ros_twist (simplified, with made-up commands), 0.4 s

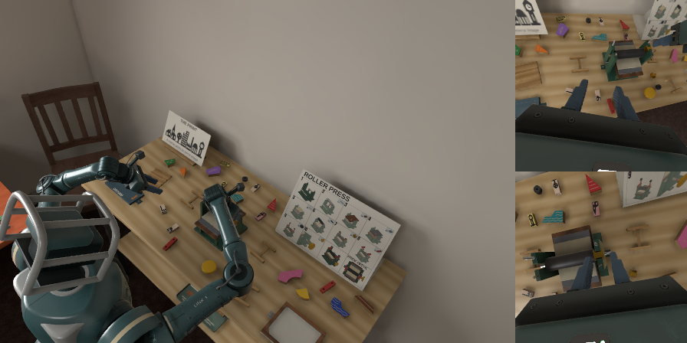R 604 -34 178, 44 1 -90, 2 -100 0, 32. L 459 225 257, 63 -25 -74, -36 -93 1, 47. Base. Camera -66 -662 1298, 57 44 -69, 65 -76 5

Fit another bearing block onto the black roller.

right_twist: {linear: {x: -0.111, y: -0.167, z: 0.080}, angular: {x: 0.05, y: -0.21, z: 0.24}}
right_gripper: {position: 0.032}
left_twist: {linear: {x: 0.030, y: -0.217, z: -0.097}, angular: {x: 0.08, y: 0.20, z: -0.02}}
left_gripper: {position: 0.047}
cmd_vel: {linear: {x: 0.000, y: 0.000}, angular: {z: 0.000}}
